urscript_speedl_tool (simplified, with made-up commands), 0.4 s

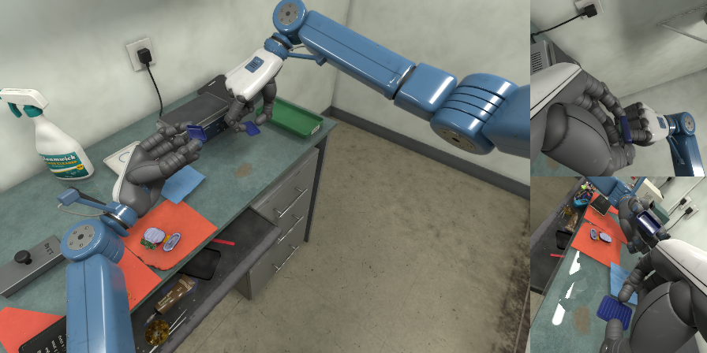R -45 479 634, -11 99 -4, -77 -11 -63, 17, tips 24 39 155, 24 91 157, 9 63 89, -15 61 79, -31 59 72. L -163 405 495, 86 -29 41, 40 -11 -91, 27, tips 22 -45 176, 30 -109 178, 6 -76 174, -18 -89 172, -39 -92 155. Camera 611, 0 72 69, 100 0 0

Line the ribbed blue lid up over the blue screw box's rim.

right: speedl(in_tool([0.027, 0.169, -0.146, -0.18, -0.06, 0.31]), a=5)
right: rq_move(252)
right: set_thumb([0.000, 0.000, 0.000])
right: set_index([0.000, 0.000, 0.000])
right: set_middle([0.000, 0.000, 0.000])
right: set_ring([0.000, 0.000, 0.000])
right: set_little([0.000, 0.000, 0.000])
left: speedl(in_tool([0.000, 0.000, 0.001, 0.00, 0.00, 0.00]), a=5)
left: rq_move(234)
left: set_thumb([0.000, 0.000, 0.000])
left: set_index([0.000, 0.000, 0.000])
left: set_middle([0.000, 0.000, 0.000])
left: set_ring([0.000, 0.000, 0.000])
left: set_little([0.000, 0.000, 0.000])
